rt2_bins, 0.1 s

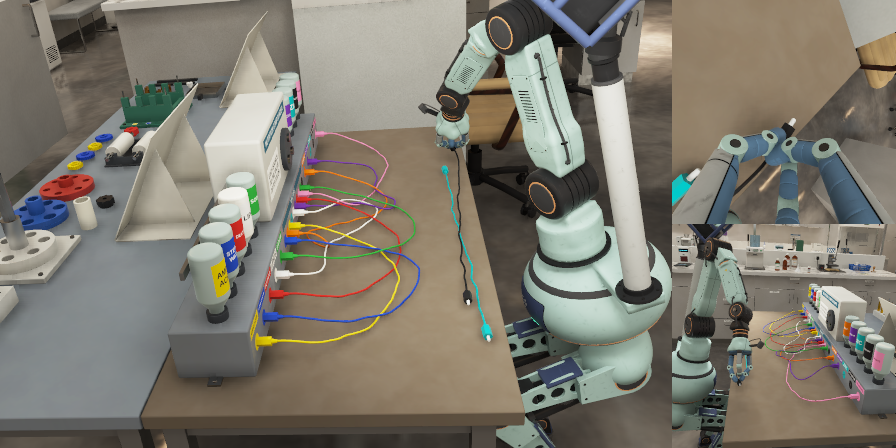R 127 -444 44, -11 -59 -80, -93 -23 29, 6, tips 0 -7 145, -11 -6 127, -7 12 149. Base. Camera 560 1313 767, -4 -88 -47, -99 9 -9

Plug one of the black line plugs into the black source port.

0 139 124 134 130 130 136 255 128 128 128 128 128 128 128 128 128 128 128 128
